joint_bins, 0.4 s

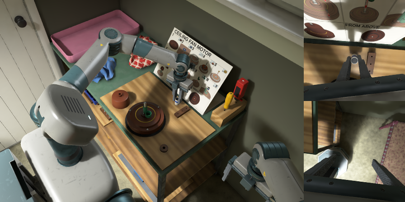R joints -29 125 36 127 -65 73 -127, 448 -337 245, 0 0 -100, 0 -100 0, 128. L joints 95 33 -108 86 -85 74 -116, 677 214 46, 0 0 -100, 22 -98 0, 23. Torso joints 658. Base. Camera 28 -390 1075, 40 51 -76, 79 -62 0

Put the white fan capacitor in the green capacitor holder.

128 128 128 128 128 128 128 255 130 129 128 131 129 130 133 25 128 128 128 128
